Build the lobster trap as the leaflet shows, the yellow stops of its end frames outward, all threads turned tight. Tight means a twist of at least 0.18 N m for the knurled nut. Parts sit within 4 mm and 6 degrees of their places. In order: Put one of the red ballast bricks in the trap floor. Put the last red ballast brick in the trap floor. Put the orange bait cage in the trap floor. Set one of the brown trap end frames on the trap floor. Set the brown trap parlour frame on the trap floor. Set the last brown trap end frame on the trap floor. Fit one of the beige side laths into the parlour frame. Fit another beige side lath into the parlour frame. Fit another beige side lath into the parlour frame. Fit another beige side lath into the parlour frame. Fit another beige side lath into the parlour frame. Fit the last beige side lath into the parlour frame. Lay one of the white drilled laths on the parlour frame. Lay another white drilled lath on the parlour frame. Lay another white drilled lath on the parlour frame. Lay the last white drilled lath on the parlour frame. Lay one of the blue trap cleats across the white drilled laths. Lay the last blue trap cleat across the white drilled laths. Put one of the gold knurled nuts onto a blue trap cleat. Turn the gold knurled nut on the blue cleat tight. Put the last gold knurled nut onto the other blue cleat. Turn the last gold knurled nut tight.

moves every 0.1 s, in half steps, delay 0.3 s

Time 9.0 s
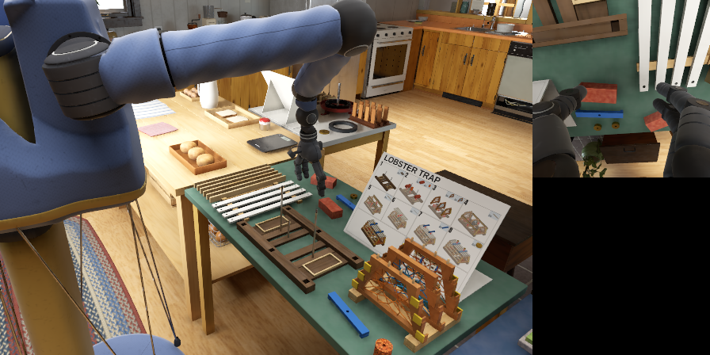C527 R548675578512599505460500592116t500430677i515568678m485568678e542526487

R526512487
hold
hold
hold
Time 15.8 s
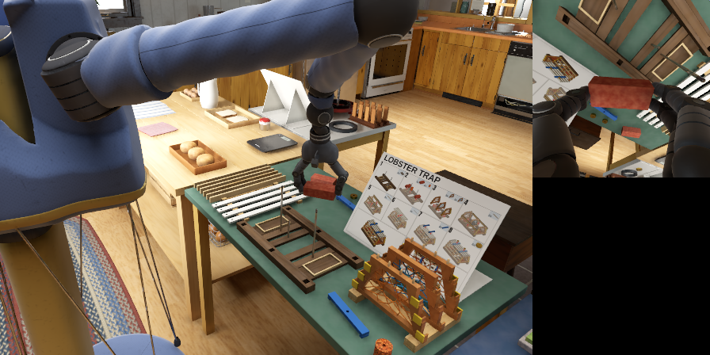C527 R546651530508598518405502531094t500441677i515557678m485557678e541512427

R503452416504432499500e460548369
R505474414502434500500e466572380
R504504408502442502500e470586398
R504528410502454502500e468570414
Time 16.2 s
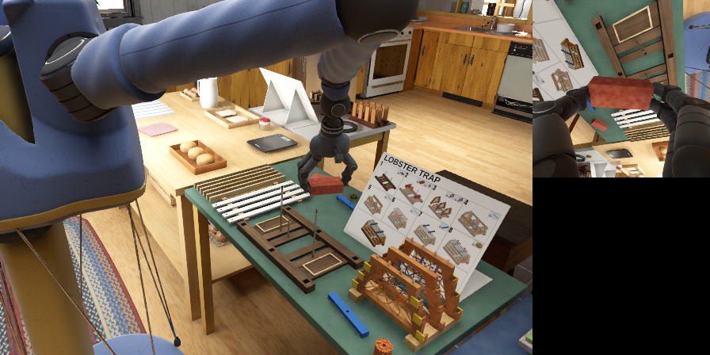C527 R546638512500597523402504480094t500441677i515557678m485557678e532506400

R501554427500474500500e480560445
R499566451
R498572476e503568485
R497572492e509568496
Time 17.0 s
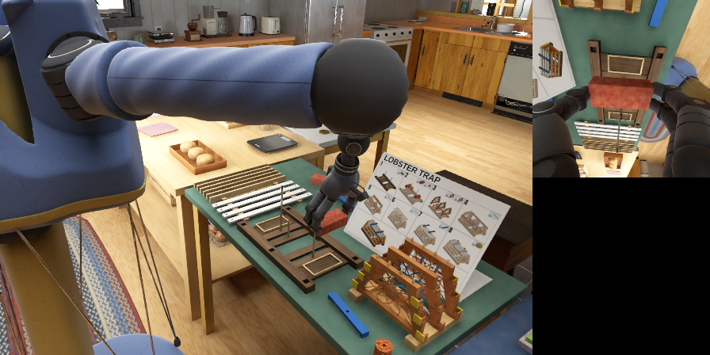C527 R547656488490597522418505443094t500441677i515557678m485557678e524530373

R498568500e510540510
R496568501e510538512
R496562501e510536512
R496552501
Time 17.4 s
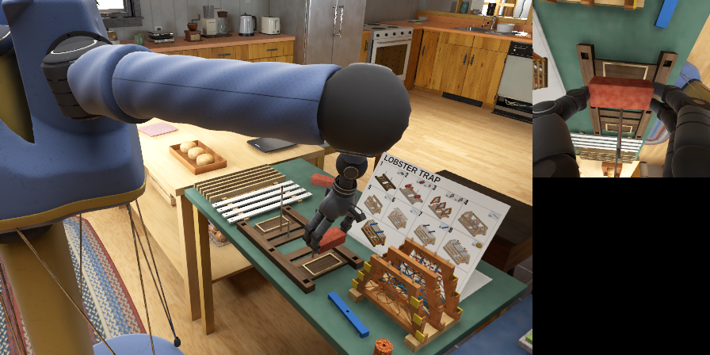C527 R548670488490597522418504443094t500441677i515557678m485557678e527538376

R496530501
hold
hold
R496496503
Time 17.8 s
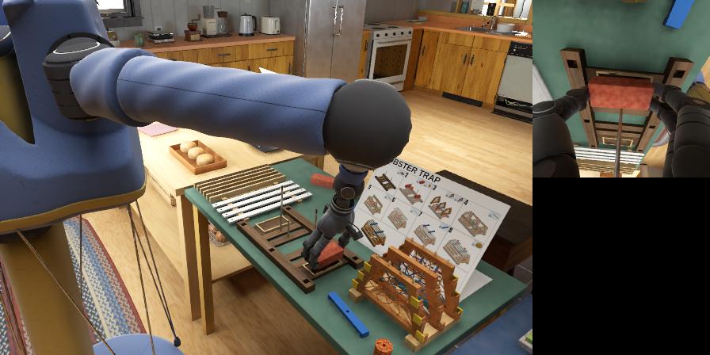C527 R547685488489597522418504443094t500441677i515557678m485557678e529544379

hold
hold
hold
R496504501
R494510499502500500500
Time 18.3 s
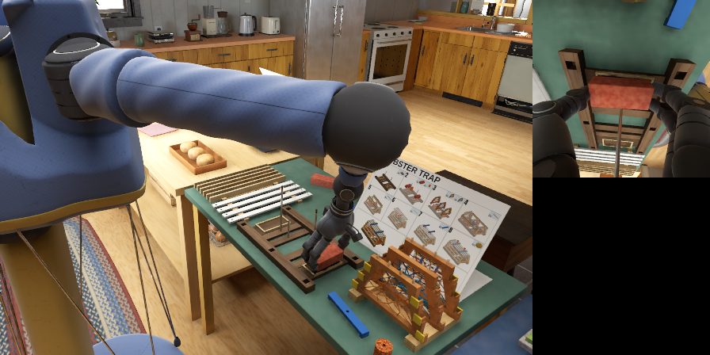C527 R548685488490597523418505443094t500441677i515557678m485557678e529545379

R494514499
R496512501
R498510500
R498512500
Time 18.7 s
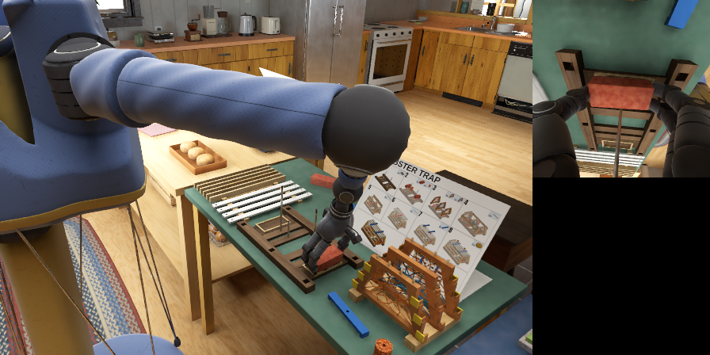C527 R547687488490597523418505444094t500441677i515557678m485557678e529546379

R496510499500500498500
R495510497497500496500e499522496
R494510499493500495500e507530505
R492514503487500494500e515526526
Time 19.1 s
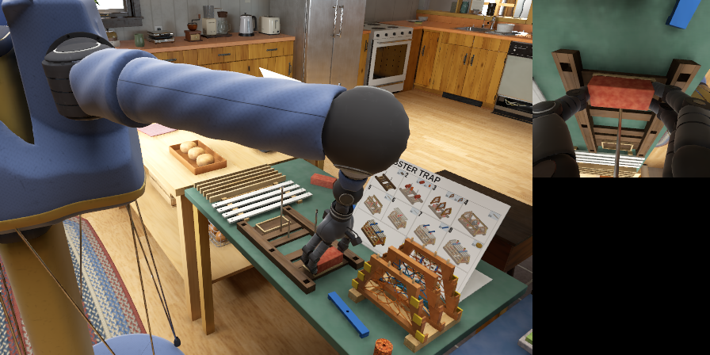C527 R547688488489597523417504444094t500440676i515557678m485556678e530547380

R493518507487500494500
R493520507487500494500
R495518505
hold
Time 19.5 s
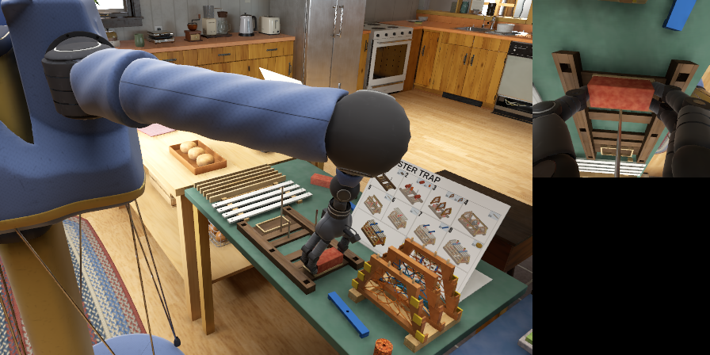C527 R547688488492598516417503444094t500440676i515557678m485556678e531549383

hold
hold
R491506497505500503500
R487496496511498504500
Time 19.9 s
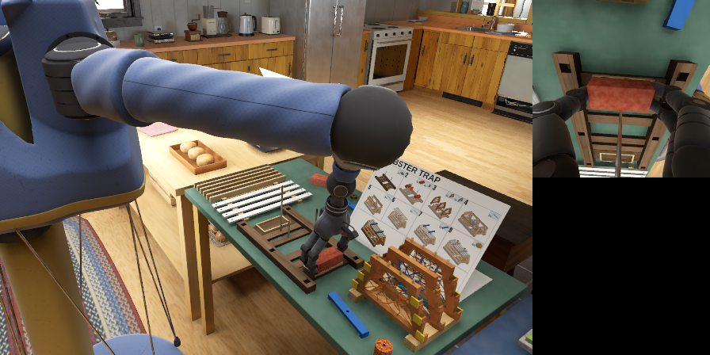C527 R547689489494599512417502444094t500440676i515557678m485556678e534549387

R483486495515498505500
R483478497515500505500
R490480500509500503500
hold
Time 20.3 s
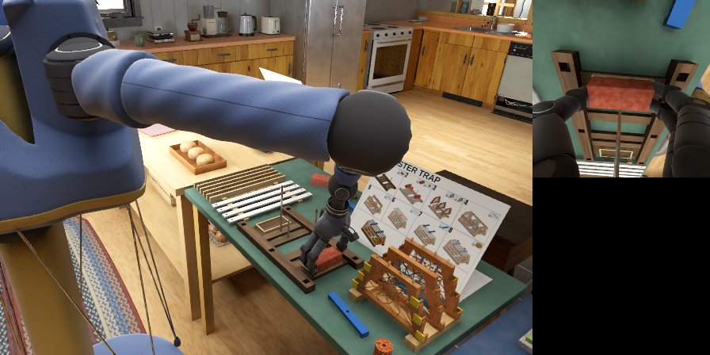C527 R546688489492598517418503443094t500440676i515556678m485556678e532549384

hold
hold
R498498500
hold
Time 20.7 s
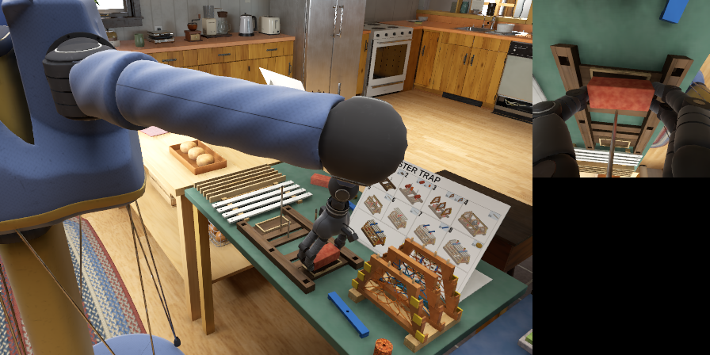C527 R545685488490597522418504443094t500440676i515556678m485556678e529549378

hold
hold
R506506499504502501500
R514514498507502505500
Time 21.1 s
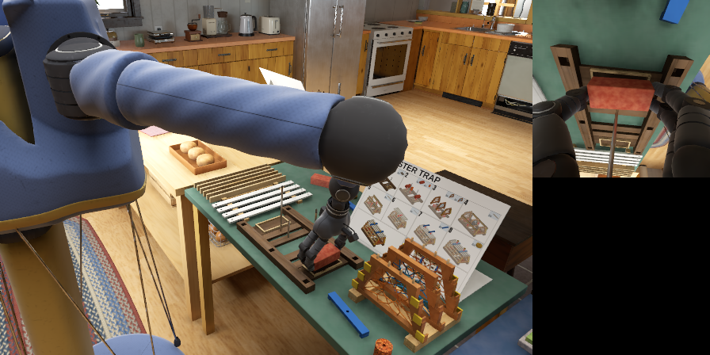C527 R545685488490597522418504443094t500440676i515556678m485556678e528549378

R511516496507502503500
R504510499
R498510500
R498512500
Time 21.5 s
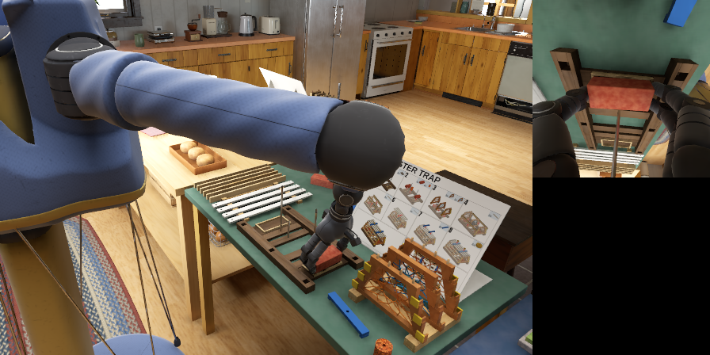C527 R546687488488596524417504444094t500440676i515557678m485556678e528551376

R498512498500500498500
R497510494497500496500
R497512496491500495500
R496514501487498494500e523498539
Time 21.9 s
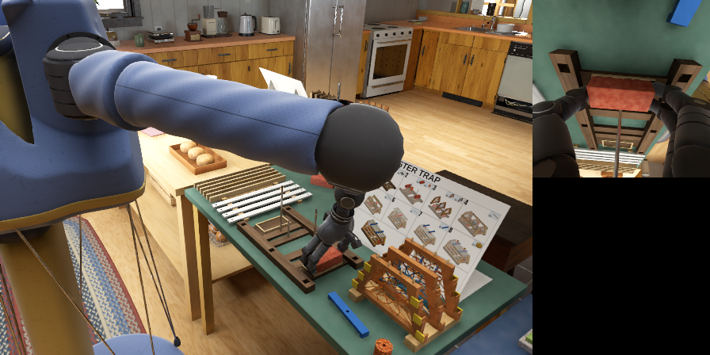C527 R547689488488596525417504444094t500440676i515557678m485556678e528552376

R495516505486498492500e526502542
R495518505487498494500
R494518503
R496518501496500499500
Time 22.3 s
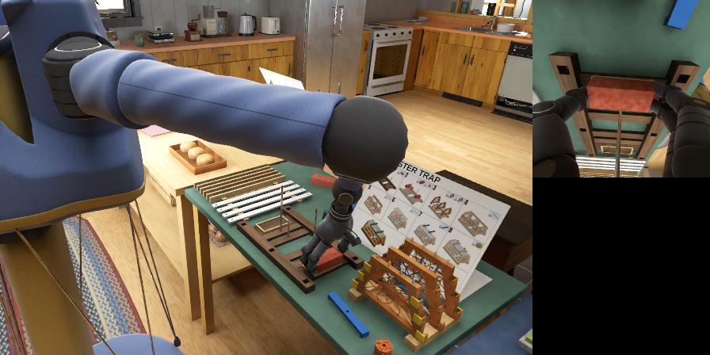C527 R547689488489597520417502444094t500440676i515557678m485556678e530550381

hold
hold
R494500501504498501500
R492486501511500504500
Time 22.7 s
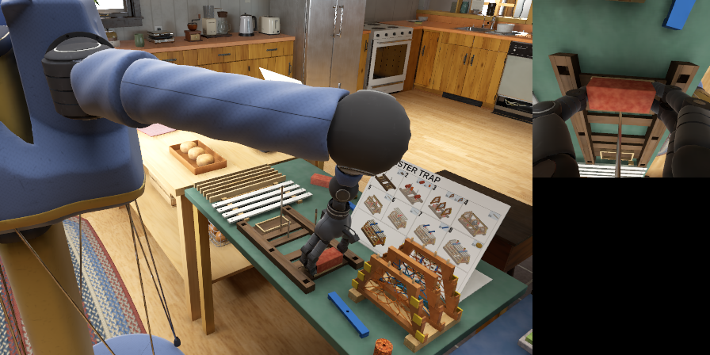C527 R547689488492599515417501444094t500441676i515557678m485556678e532550385

R490472502515500503500
R492462501515500503500
R492472501
hold
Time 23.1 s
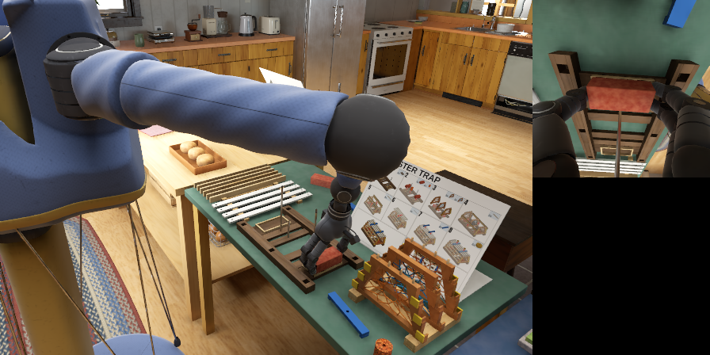C527 R547689488490598518417502444094t500440676i515557678m485556678e531550382

hold
hold
R498498500
hold
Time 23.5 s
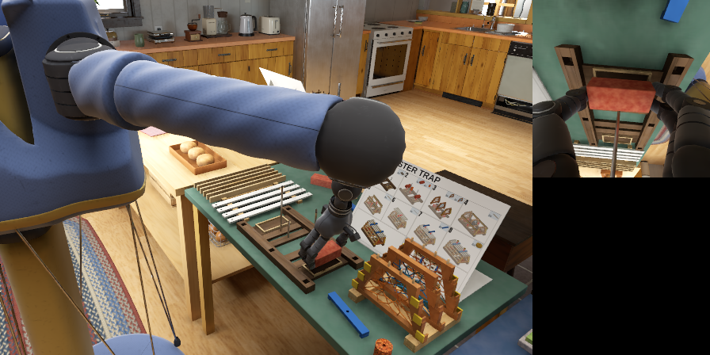C527 R546684489489596524417504444094t500440676i515557678m485556678e528549376

hold
hold
R498508500502498502500
R498516500504498501500
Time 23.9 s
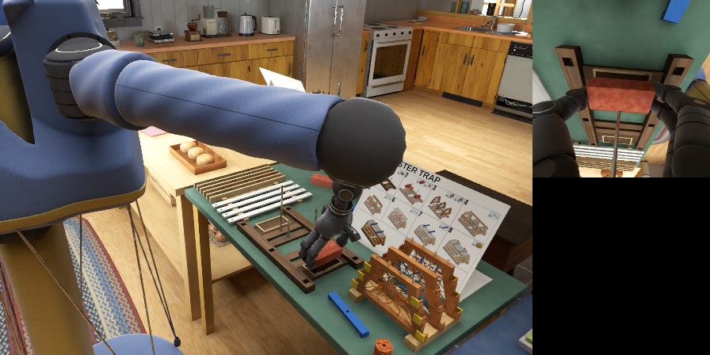C527 R546684488489596524417504444094t500440676i515557678m485556678e527549376

R498518500
R498512500
R496508503
R496506503
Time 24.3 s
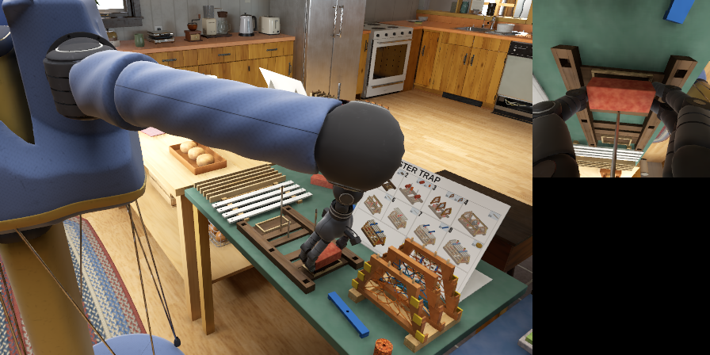C527 R546686488488596526418504444094t500440676i515557678m485556678e527551375

R496504499
R495502497496500499500e506500509
R496504501489500498500
R497504507485500495500
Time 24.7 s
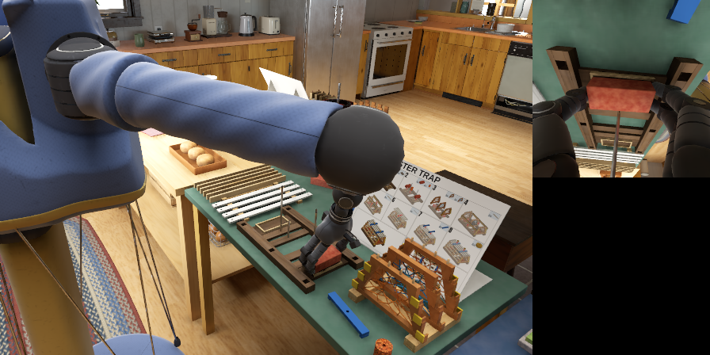C527 R546689488488596526418505444094t500440676i515557678m485556678e527552376

R497506509485500495500
R495506507487498496500
hold
R496502503498500498500
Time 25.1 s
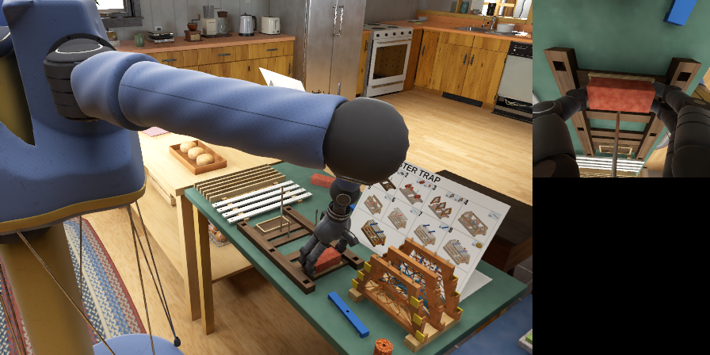C527 R546690488490598519418502444094t500441676i515557678m485556678e530551380

hold
hold
R498492500508500501500
R500482498514500501500
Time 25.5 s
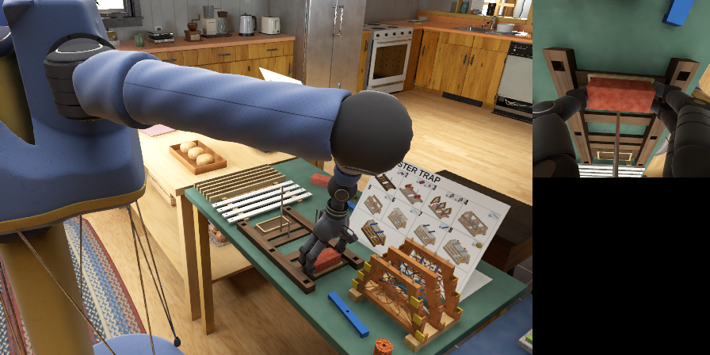C527 R546690489490599514418500443094t500440676i515557678m485556678e533550386

R499474496517502503500
R499472496517502503500
R500482500511500502500
hold
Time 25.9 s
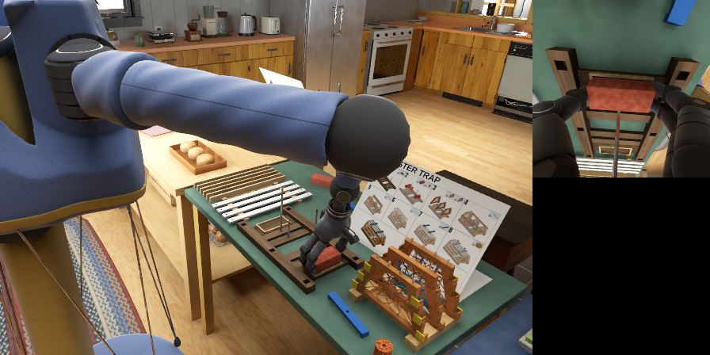C527 R546688488489597520418503443094t500440676i515557678m485556678e531550382

hold
hold
hold
hold
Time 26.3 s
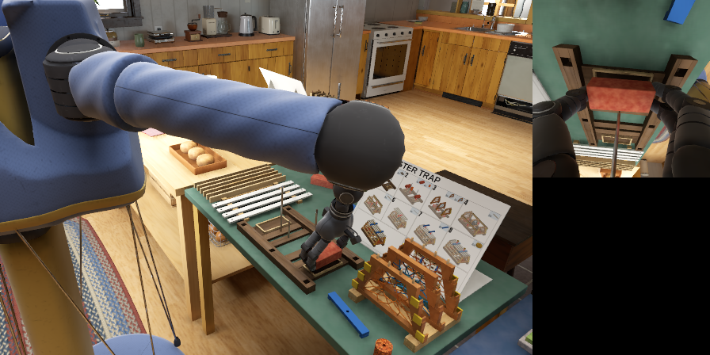C527 R546685488488596526418505444094t500440676i515557678m485556678e527550376

hold
R496502501
R496506499502500500500
R498508498
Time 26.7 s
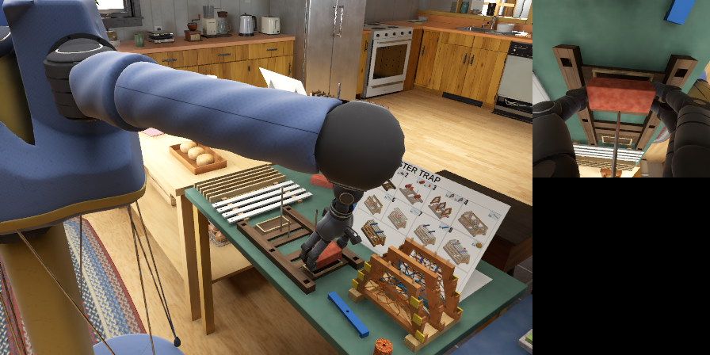C527 R546685488488596526418505444094t500440676i515557678m485556678e527550375

R498510500
R496508503
R496506501
R498502498498500500500
